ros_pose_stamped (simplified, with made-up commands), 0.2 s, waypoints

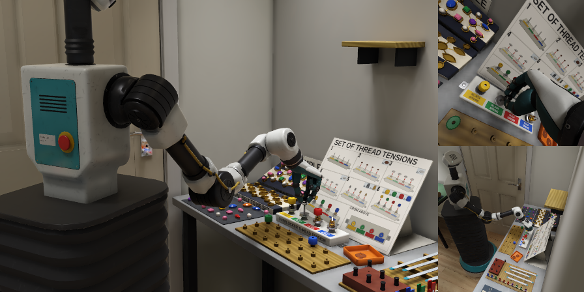R 622 -316 100, 0 0 -100, 87 -50 0, 9, tips 15 33 124, 24 56 125, 6 57 125, -10 41 60, -22 40 54. Base. Camera -954 -917 617, 85 49 -20, 50 -87 -1
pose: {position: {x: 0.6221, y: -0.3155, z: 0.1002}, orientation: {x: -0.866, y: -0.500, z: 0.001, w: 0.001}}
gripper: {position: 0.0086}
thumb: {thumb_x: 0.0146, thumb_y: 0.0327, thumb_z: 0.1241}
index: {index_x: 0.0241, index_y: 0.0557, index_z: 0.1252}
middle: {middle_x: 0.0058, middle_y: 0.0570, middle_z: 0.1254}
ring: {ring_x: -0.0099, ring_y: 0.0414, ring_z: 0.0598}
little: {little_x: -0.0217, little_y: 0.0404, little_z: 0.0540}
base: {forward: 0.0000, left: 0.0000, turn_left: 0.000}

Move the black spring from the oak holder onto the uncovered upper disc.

pose: {position: {x: 0.6219, y: -0.3156, z: 0.1002}, orientation: {x: -0.866, y: -0.500, z: 0.000, w: 0.000}}
gripper: {position: 0.0000}
thumb: {thumb_x: 0.0146, thumb_y: 0.0366, thumb_z: 0.1230}
index: {index_x: 0.0234, index_y: 0.0547, index_z: 0.1249}
middle: {middle_x: 0.0064, middle_y: 0.0534, middle_z: 0.1240}
ring: {ring_x: -0.0101, ring_y: 0.0417, ring_z: 0.0603}
little: {little_x: -0.0207, little_y: 0.0404, little_z: 0.0550}
base: {forward: 0.0001, left: 0.0000, turn_left: 0.000}
